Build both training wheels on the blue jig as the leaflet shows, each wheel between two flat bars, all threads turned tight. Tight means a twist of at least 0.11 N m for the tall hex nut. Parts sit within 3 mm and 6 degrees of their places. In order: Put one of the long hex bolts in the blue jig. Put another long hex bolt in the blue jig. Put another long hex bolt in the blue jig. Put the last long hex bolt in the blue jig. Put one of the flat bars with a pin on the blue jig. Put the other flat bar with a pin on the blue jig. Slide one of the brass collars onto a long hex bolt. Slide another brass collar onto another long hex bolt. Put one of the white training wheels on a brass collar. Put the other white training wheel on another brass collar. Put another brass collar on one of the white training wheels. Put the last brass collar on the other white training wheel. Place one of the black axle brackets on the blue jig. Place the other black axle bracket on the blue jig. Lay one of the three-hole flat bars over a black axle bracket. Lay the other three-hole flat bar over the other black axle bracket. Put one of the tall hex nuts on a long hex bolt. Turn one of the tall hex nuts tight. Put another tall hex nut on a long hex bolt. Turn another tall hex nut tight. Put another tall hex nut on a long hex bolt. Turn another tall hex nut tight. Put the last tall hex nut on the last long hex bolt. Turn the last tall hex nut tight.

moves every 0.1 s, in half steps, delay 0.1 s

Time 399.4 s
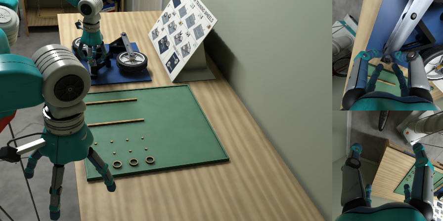C538 R466625357500600500512500599126t500427623i572500623m500572623r428500623e403569322 L443684557500600500493500600033t500523622i523500623m500477623r477500623e380596569

L500498500500388500500t500497500i496500500
L497498500500404500500t500497500i496500500m500504500r504500500
L500496500500426500500t500497500i496500500m500504500r504500500e498500501
L500498500500458500500t500497500i496500500m500504500r504500500
L500498500500490500500t500497500i495500500m500504500r504500500
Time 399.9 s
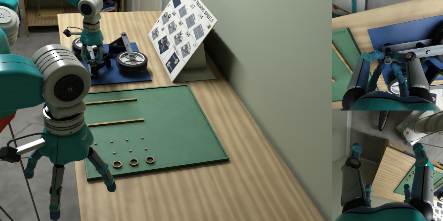C538 R466625357500600500512500599126t500427623i572500623m500572623r428500623e403569322 L443684557500600500420500561022t500518622i518500623m500482623r482500623e380596568

L497498500500526500500t500497500i495500500m500504500r504500500
L497498500500558500500t500497500i495500500m500504500r504500500
L500498500499586498500t500497501i500500499m500504500r500500499
L500498500499604498500t500496500i500500499r500500499e497506502
L498498501500614500500t500498498i494500497m500505497r506500497
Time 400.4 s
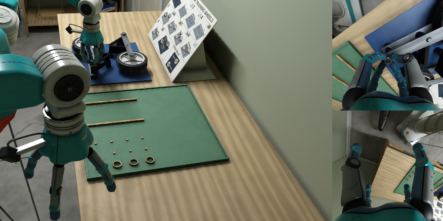C538 R466625357500600500512500599126t500427623i572500623m500572623r428500623e403569322 L443684557500600499455501590015t500515623i514500623m500486623r484500623e380596568

L500498500500616500500t500494496i488500495m500510494r512500495
L500498500500614500500t500491494i484500492m500515491r516500492
L500498500500616500500i485500493r514500493e497508502
L499498498502616499500
L500496500500616500500m500513493
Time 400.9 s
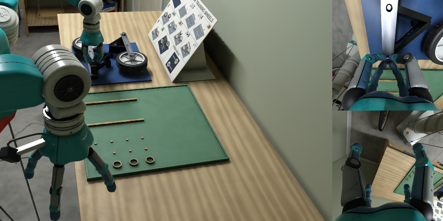C538 R466626357500600500512500599126t500427623i572500623m500572623r428500623e403569322 L443684557500600500557500582013t500514622i513500623m500487622r487500622e380597569

L500496500500616500500
L500498500500616500500e497506502
L499498498500614500500
L499496498500614500500
L499498498500616500500
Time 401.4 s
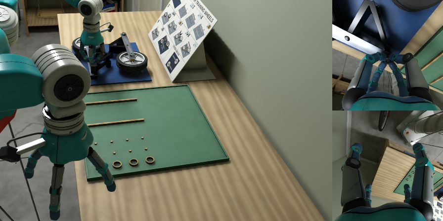C538 R466625357500600500512500599126t500427623i572500623m500572623r428500623e403569322 L443684557500600500600500491013t500514622i513500623m500487622r487500622e379598569

L499498498499616498500e497506502
L499496498498616501500
L500498500500616500500
L499498498500616500500e498506501
L497496500500616500500
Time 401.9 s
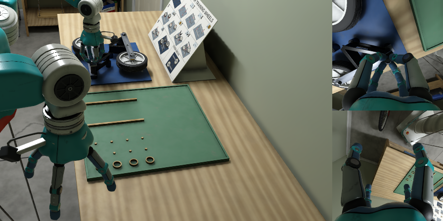C538 R466625357500600500512500599126t500427623i572500623m500572623r428500623e403568322 L443684557501600500540500408013t500514622i513500623m500487622r487500622e379598569

L497498500498614501500
L497498500500616500500e498504501
L499496498500616500500
L498496501500616500500
L498498501500616500500e498506501
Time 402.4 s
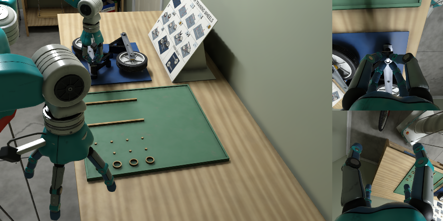C538 R466625357500600500512500599126t500427623i572500623m500572623r428500623e403568322 L443684557501600500439500420013t500514622i513500623m500487622r486500622e379599570

L497498500500612500500
L497496500500596500500
L500496500500574500500t500493496i489501494m500510495r510501495
L500498500500542500500t500498499i496500498m500503499r503500499
L500498500501516502500t500501500i501500500m500499500r499500500
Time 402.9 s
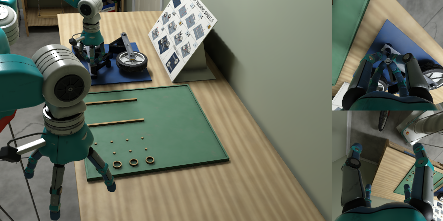C538 R466625357500600500512500599126t500427623i572500623m500572623r428500623e403568322 L443685557501600499400501493014t500514622i513500623m500487622r486500622e378600570

Lt500502500i502500500m500498500r498500500
L497498500500500500500t500503500i503500500m500497500r497500500
Lt500504500i504500500m500496500r496500500
Lt500507500i509500500m500492500r493500500
hold
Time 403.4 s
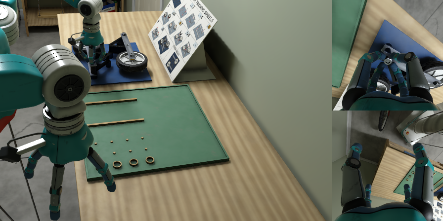C538 R466625357500600500512500599126t500427623i572500623m500572623r428500623e403568322 L443685557500600500400500496022t500518622i516500623m500483623r482500623e379600570

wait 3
Lt500500501
hold
hold
L500496500500472500500
L498494501500440500500e496504501
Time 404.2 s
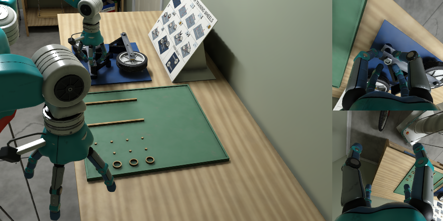C538 R466625357500600500512500599126t500427623i572500623m500572623r428500623e403568322 L443685557500600500400500496033t500523623i524500623m500477623r477500623e379600570

L498494501500412500500
L498496501500396500500
L500498500500388500500
L500498500500386500500e500500500
L500498500500384500500
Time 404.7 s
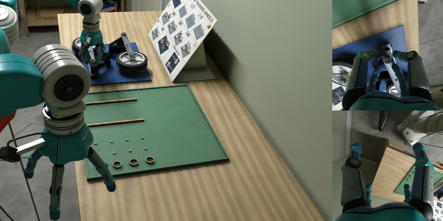C538 R466625357500600500512500599126t500427623i572500623m500572623r428500623e403569322 L443684557500600500433500425033t500523623i524500623m500477623r477500623e379599570

L498498501502384499500
L499498498502384499500e500498500
L499498498500386500500
L498498501499386498500
L498498501500384500500
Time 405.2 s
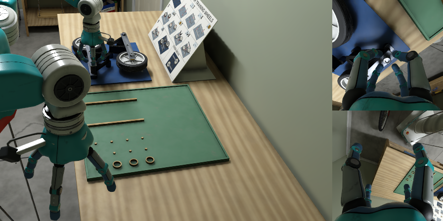C538 R466625357500600500512500599126t500427623i572500623m500572623r428500623e403569322 L443684557500600500533500405033t500523623i524500623m500477623r477500623e379599570

L500496500500384500500e500500500
L500498500500384500500
L498498501500384500500
L497498500500384500500e500498500
L499496498502384499500
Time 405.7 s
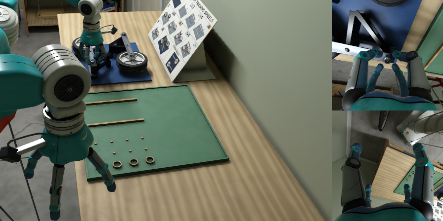C538 R466626357500600500512500599126t500427623i572500623m500572623r428500623e403569322 L443684557500600500599500483033t500523623i524500623m500477623r477500623e379598569

L500498500500384500500
L498498501500384500500
L500498500500386500500e500500500
L499498498500384500500
L498498501500384500500
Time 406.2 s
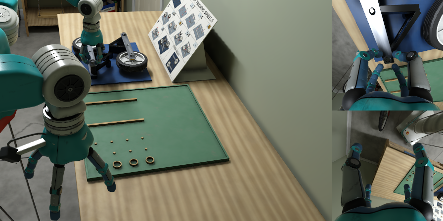C538 R466626357500600500512500599126t500427623i572500623m500572623r428500623e403569322 L443684557500600500563500578033t500523623i524500623m500477623r477500623e380597569

L498498501500384500500e500498500
L500498500500384500500t500495500i496500500m500504500r503500500
L500498500500386500500i495500500r504500500
L500498500500388500500t500494499m500504500
L499496498500404500500t500494500i495500500m500505500r504500500e500500500
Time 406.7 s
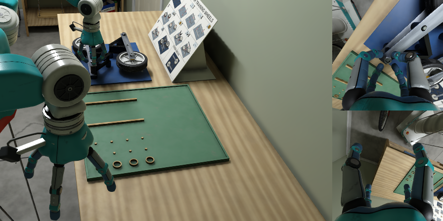C538 R466625357500600500512500599126t500427623i572500623m500572623r428500623e403569322 L443684557500600500462500593027t500520623i521500623m500479623r479500623e380596569

L497496500500424500500t500495500i495500500r504500500
L498498501500458500500t500496500i495500500m500505500r504500500
L500498500500490500500t500495500i495500500m500505500r504500500
L500498500500526500500t500499500i495500500m500505500r504500500
L500498500500556500500i499500500m500505500r502500500
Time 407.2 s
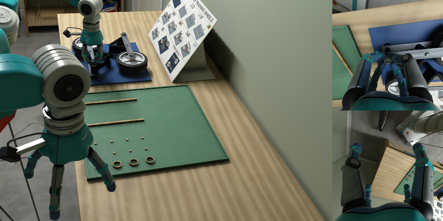C538 R466625357500600500512500599126t500427623i572500623m500572623r428500623e403569322 L443684557500600500420500559016t500514624i515500623m500485623r484500623e380596568

L500498500500586500500t500496498i495500498m500504498r504500498
L500500500500606500500t500491496i490500494m500509495r509500495e495506504
L498500501500614500500t500487493i484500491m500513492r514500492
L498498501500616500500m500513492r514500493
L499498498500616500500
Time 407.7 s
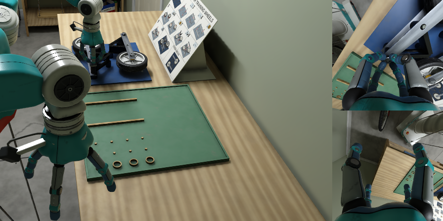C538 R466625357500600500512500599126t500427623i572500623m500572623r428500623e403569322 L443684557500600500486500599012t500513624i513500623m500487623r486500622e380597569

L499498498500616500500m500514493e497508502
L499498498500614500500
L498498501500616500500
L498498501500616500500
L500498500500616500500e497506502
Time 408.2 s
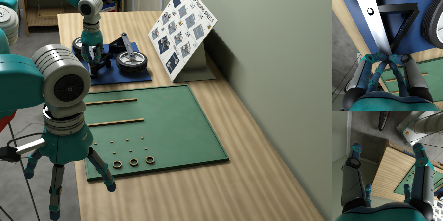C538 R466625357500600500512500599126t500427623i572500623m500572623r428500623e403569322 L443684557500600500580500561012t500512623i513500623m500487623r486500622e380597569

L499498498500616500500
L497498500500614500500
L497498500500614500500
L500498500500616500500e497506502
L500498500500616500500
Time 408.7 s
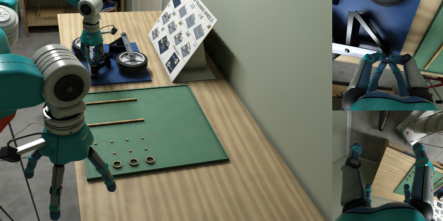C538 R466625357500600500512500599126t500427623i572500623m500572623r428500623e403569322 L443684557500600500592500460012t500512623i513500623m500487623r486500622e379598569

L498498501500616500500
L497498500500616500500e498504501
L499498498500616500500
L500498500500616500500
L498498501500616500500e498506501
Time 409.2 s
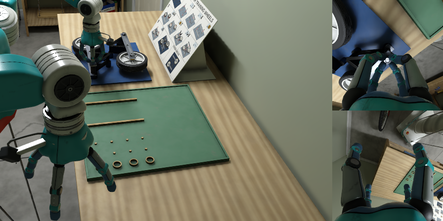C538 R466625357500600500512500599126t500427623i572500623m500572623r428500623e403569322 L443684557501600500509500400012t500512623i513500623m500487623r486500622e379599569

L498498501500616500500
L498498501500614500500i486501493m500514492r512501494
L498498501500614500500
L500498500500612500500e500506503
L500498500500598500500
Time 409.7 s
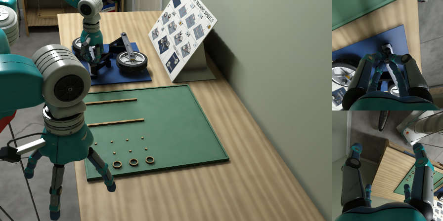C538 R466625357500600500512500599126t500427623i572500623m500572623r428500623e403569322 L443684557501600500418500443012t500512623i513500623m500487623r486500622e379599570

L500498500500576500500t500492496i490501495m500511495r510501496
L498498501500542500500t500497499i496500499m500504499r503500499
Lt500501500i501500500m500499500r499500500
L500498500500502500500t500502500i502500500m500498500r498500500
Lt500503499i503500499m500497499r497500499
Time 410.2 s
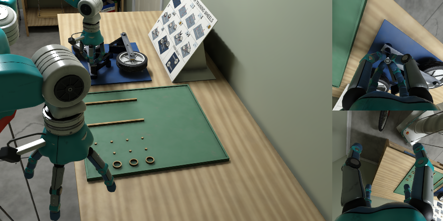C538 R466626357500600500512500599126t500427623i572500623m500572623r428500623e403569322 L443684557500600500400500496014t500513624i514500623m500486623r485500623e378600570

Lt500504499i504500499m500496499r496500499
Lt500509500i508500500m500492500r491500500
Lr494500501
Lt500505500
hold
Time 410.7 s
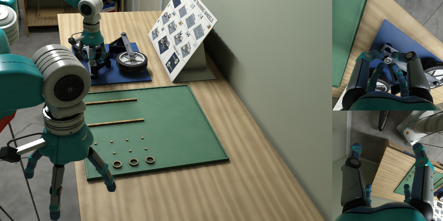C538 R466626357500600500512500599126t500427623i572500623m500572623r428500623e403569322 L443684557500600500400500496029t500522623i521500623m500479623r478500622e379600570

hold
hold
L497496500500470500500
L497494500500438500500
L497496500500410500500e496502501
L498498501500392500500
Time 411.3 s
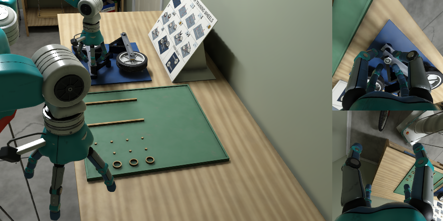C538 R466625357500600500512500599126t500427623i572500623m500572623r428500623e403569322 L443684557500600500403500474033t500523623i523500623m500477623r477500623e378599570

L498498501500382500500
L500498500500380500500e500498500
L500496500500380500500
L500496500500380500500
L497498500500380500500e500498500
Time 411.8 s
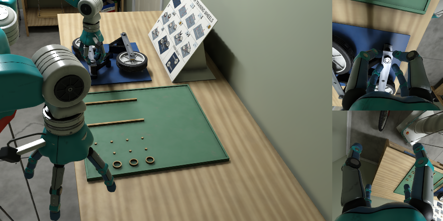C538 R466626357500600500512500599126t500427623i572500623m500572623r428500623e403569322 L443684557500600500475500403033t500523623i523500623m500477623r477500623e378599570

L497498500500380500500
L498498501502380499500
L500498500502380499500
L499498498500380500500e500500500
L500498500500380500500
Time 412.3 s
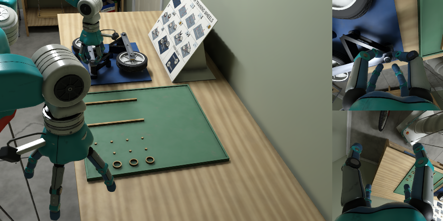C538 R466625357500600500512500599126t500427623i572500623m500572623r428500623e403568322 L443684557500600500575500434033t500523623i523500623m500477623r477500623e379598569

L498498501500378500500
L498498501500380500500e502498499
L500498500500380500500
L500498500500380500500
L499498498500380500500e500498500
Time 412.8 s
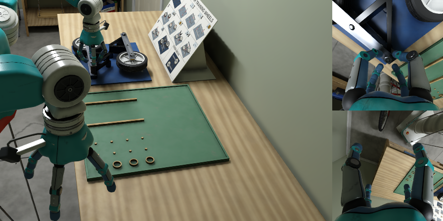C538 R466626357500600500512500599126t500427623i572500623m500572623r428500623e403569322 L443684557500600500593500538033t500523623i523500623m500477623r477500623e379598569

L497498500500384500500
L498498501502398499500
L498498501500420500500t500496500i496500500m500504500r504500500
L500498500500456500500i495500500m500505500r505500500
Lt500496500i495500500
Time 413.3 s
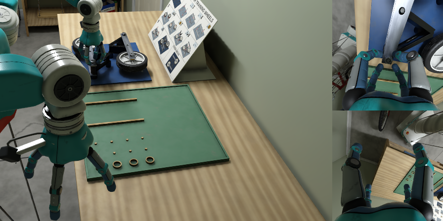C538 R466625357500600500512500599126t500427623i572500623m500572623r428500623e403569322 L443684557500600500522500598032t500523623i523500623m500477623r477500623e380596569

L500498500500498500500t500496500i495500500m500505500r505500500
Lt500496500i495500500m500505500r505500500
Lt500496500i495500500m500505500r505500500
Lt500496500i495500500m500505500r505500500
Lt500496500i494500500m500505500r505500500
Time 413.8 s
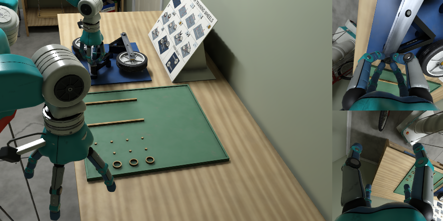C538 R466625357500600500512500599126t500427623i572500623m500572623r428500623e403569322 L443684557500600500515500599018t500516623i516500623m500484623r484500623e380596569

Lt500499500i499500500m500505500r500500499
Lt500498499i495500498m500504498r505500498
Lt500494496i489500493m500510494r511500494
Lt500490495i484500491m500514491r516500492
L497498500500504500500t500490495i484500491m500514492r516500492
L497498500500526500500i485500492
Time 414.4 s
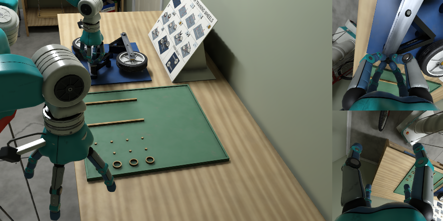C538 R466625357500600500512500599126t500427623i572500623m500572623r428500623e403569322 L443684557500600500515500599012t500514623i513500623m500488623r486500623e380596569

L498498501500552500500e497506502
L498500501500576500500
L498500501500594500500
L497500500500602500500
L499500498500604500500e497506502
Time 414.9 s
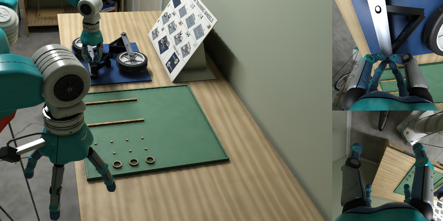C538 R466625357500600500512500599126t500427623i572500623m500572623r428500623e403569322 L443684557500600500570500571012t500513622i513500623m500488623r487500623e380597569

L500498500500602500500
L498498501500602500500
L500500500500604500500
L499500498500604500500e500506503
L499500498500602500500
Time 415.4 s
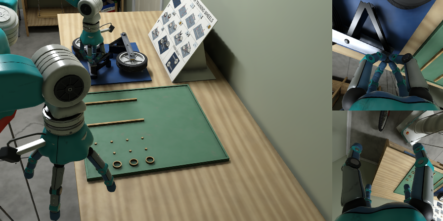C538 R466625357500600500512500599126t500427623i572500623m500572623r428500623e403569322 L443684557500600500599500484012t500513622i513500623m500488623r487500623e379597569

L500500500500604500500
L500500500500604500500
L500500500500604500500e497508502
L497500500500604500500
L497500500500604500500
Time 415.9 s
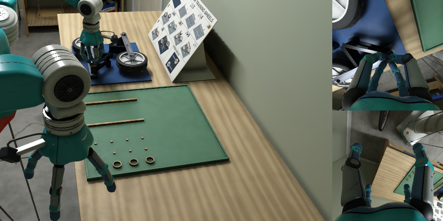C538 R466626357500600500512500599126t500427623i572500623m500572623r428500623e403569322 L443684557501600500544500410012t500513622i513500623m500488623r487500623e379599569

L499500498500604500500
L499500498498604501500e500506503
L499500498498602501500
L497500500500600500500t500493497i487501493m500512494r512501494
L497500500500588500500t500497498i492501496m500507496r508501496
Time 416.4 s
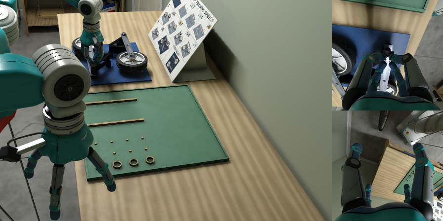C538 R466625357500600500512500599126t500427623i572500623m500572623r428500623e403568322 L443684557500600500453500412011t500513622i513500623m500488623r487500623e379599570

L497500500500566500500
L497500500500538500500
hold
Lt500495498i489501495m500509496r510501496
Lt500494497i488501494m500511495r511501494
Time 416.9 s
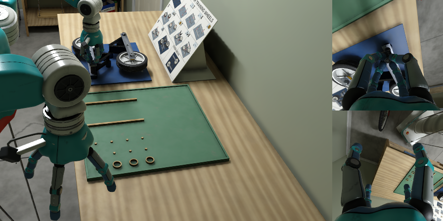C538 R466626357500600500512500599126t500427623i572500623m500572623r428500623e403569322 L443684557501600500421501438012t500513622i513500623m500487623r486500623e378599570

Lt500493497i486501493m500512494r513501494
Lt500492496i485501492m500513493r514501492
Lm500514492r514501492
L497500500500504500500r514501492
L497500500500520500500t500496498i489501495m500509496r509501496e501510502
L497500500500540500500t500497499i491501496m500507497r507501497
L497500500500558500500
L497502500500568503500
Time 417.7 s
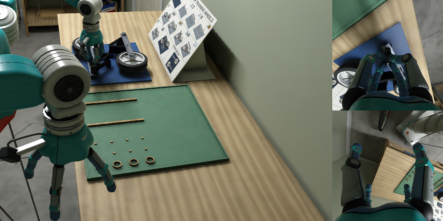C538 R466626357500600500512500599126t500427623i572500623m500572623r428500623e403569322 L443684557501600500413501451008t500511621i512500623m500489622r488500622e378600570

L497504500500562503500t500498499i493500496m500507496r508500496
L497504500500548500500t500499499
L497504500500528500500t500503500i498500498m500501498r503500498
Lt500510502i507500500m500493501r494500500
Lt500514503i512500501m500487502r489500501
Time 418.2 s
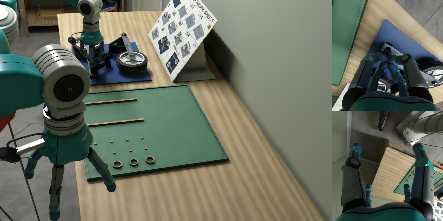C538 R466625357500600500512500599126t500427623i572500623m500572623r428500623e403569322 L443684557501600500400501496006t500509620i511500622m500490621r488500622e378600570

Li513500502m500486502r487500502
Li510500502m500489502r488500502
Li504500501m500496500r495500501
Lm500499500r499500500
hold
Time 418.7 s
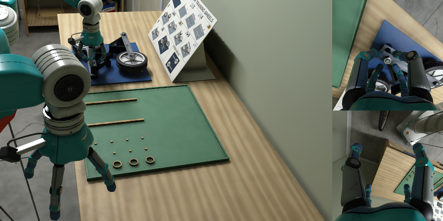C538 R466625357500600500512500599126t500427623i572500623m500572623r428500623e403569322 L443685557500600500400500496034t500523623i524500623m500476623r476500623e379600570

Lr501500500
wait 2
L498496501500480500500
L498496501500460500500e498504501
L498498501500442500500
L500498500500432500500
L500498500500436500500
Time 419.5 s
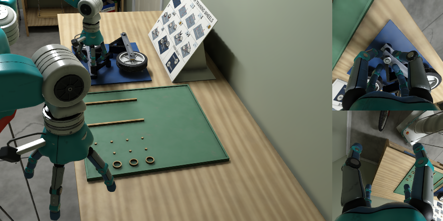C538 R466625357500600500512500599126t500427623i572500623m500572623r428500623e403568322 L443684557500600500404500471034t500523623i524500623m500476623r476500623e378600570

L500500500500450500500t500496500i495500500m500504500r504500500
L500500500499472498500t500495500m500505500r505500500
Lt500495500i494500500r505500500
Lt500495500i494500500m500505500r505500500
Lt500495500i494500500m500505500r505500500
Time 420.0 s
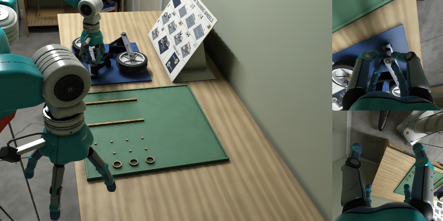C538 R466625357500600500512500599126t500427623i572500623m500572623r428500623e403569322 L443685557501600499422500438026t500519623i519500623m500480623r480500623e379599570

Lt500495500i494500500m500505500r505500500
Lt500495500i494500500m500505500r505500500
Lt500498500i494500500m500505500r506500500
Lt500498499i497500499m500502499r502500499
Lt500487492i480500488m500519489r519500489
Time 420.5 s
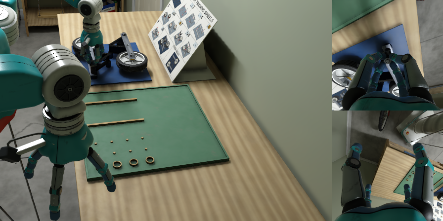C538 R466625357500600500512500599126t500427623i572500623m500572623r428500623e403569322 L443685557501600499421500438016t500514624i513500625m500485624r485500624e379599570

Lt500476483i466500472m500533474r533500474
Lt500469475i460500459m500540462r540500462
L498498501500502500500t500471477m500538464
L498496501500518500500t500474480i463500466m500535469r536500468
L498496501502538499500t500472478i461500462m500538465r538500464e496504501
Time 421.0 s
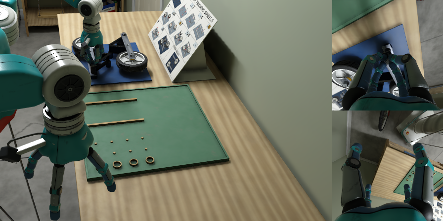C538 R466625357500600500512500599126t500427623i572500623m500572623r428500623e403569322 L443685557500600499420500440011t500512622i511500623m500487622r487500622e379599570

L498498501502558499500
L498498501500570500500
L498498501501564502500
L498498501501550502500t500478485i468500474m500531476r531500476
L498496501500528500500t500492496i487500493m500512494r512500494e497506502
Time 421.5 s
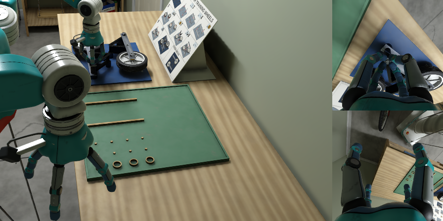C538 R466625357500600500512500599126t500427623i572500623m500572623r428500623e403569322 L443685557500600500401500488011t500512622i511500623m500487622r487500622e379600570

L498494501t500501500i501500500m500499500r499500500
Lt500502500i502500500m500498500r498500500
Lt500503500i502500500m500497500r497500500
L500496500t500503499i503500499m500497499r497500499
Lt500509500i510500499m500492500r492500500
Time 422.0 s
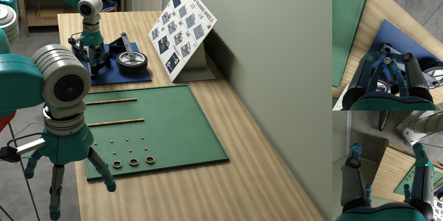C538 R466626357500600500512500599126t500427623i572500623m500572623r428500623e403568322 L443685557500600500400500496018t500515623i515500624m500484623r484500623e378600570

Lt500507500m500493500
Li507500500m500495501
hold
hold
hold
L497496500500482500500
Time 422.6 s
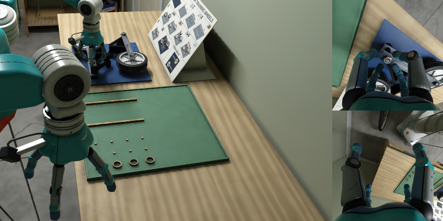C538 R466626357500600500512500599126t500427623i572500623m500572623r428500623e403568322 L443684557500600500400500496032t500523623i523500623m500477623r477500623e378600570

L497496500500460500500
L497498500500442500500
L500498500500432500500
L500498500500438500500
L500500500500450500500t500497500i497500500m500504500r504500500e498504501
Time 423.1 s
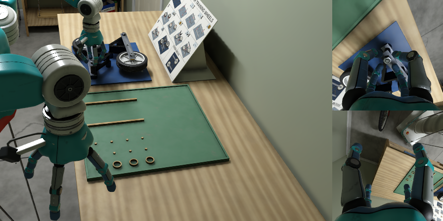C538 R466625357500600500512500599126t500427623i572500623m500572623r428500623e403568322 L443684557500600500412500453032t500523623i523500623m500477623r477500623e379599570

L500500500500472500500t500496500i496500500m500505500
Li496500500m500505500r505500500
Lt500496501i496500500m500505500r505500500
Lt500496501i496500500m500505500r505500500
Lt500496500i496500500m500505500r505500500
